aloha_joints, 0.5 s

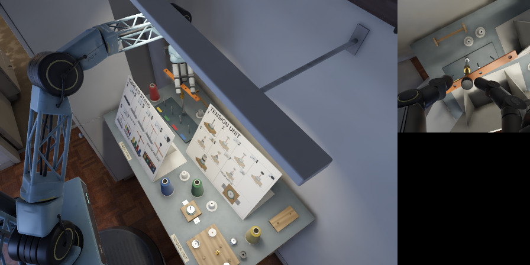R joints -54 44 -38 67 26 75 129, 736 461 1131, 5 2 -100, -35 -94 -4, 38, tips 0 -32 176, 30 125 157, 0 29 178, -30 122 160. Torso joints 492. Base. Camera 419 -375 1982, 23 51 -83, 90 -44 -2
[-0.951, 0.763, -0.662, 1.165, 0.459, 1.302, 2.259, 0.25, 0.000, -0.032, 0.176, 0.030, 0.125, 0.157, 0.000, 0.029, 0.178, -0.030, 0.122, 0.160, 0.492, 0.000, 0.000, 0.000]

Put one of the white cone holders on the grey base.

[-0.916, 0.748, -0.653, 1.244, 0.527, 0.927, 2.075, 0.25, 0.000, -0.033, 0.176, 0.030, 0.124, 0.157, 0.000, 0.029, 0.178, -0.030, 0.126, 0.156, 0.491, 0.000, 0.000, 0.000]
